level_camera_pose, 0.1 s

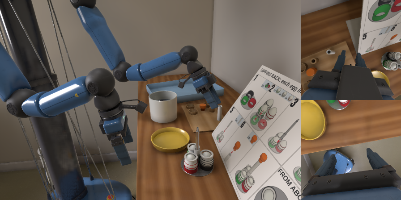R -99 366 495, 19 98 2, 4 1 -100, 94. L 239 340 726, 44 85 -28, -51 -2 -86, 34. Base. Camera 463, -3 39 92, 100 7 0
R475591374519598502504501400094 L560585431544585472449498414034 B500500500

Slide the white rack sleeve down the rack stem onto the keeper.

L566586440547586479461499408034
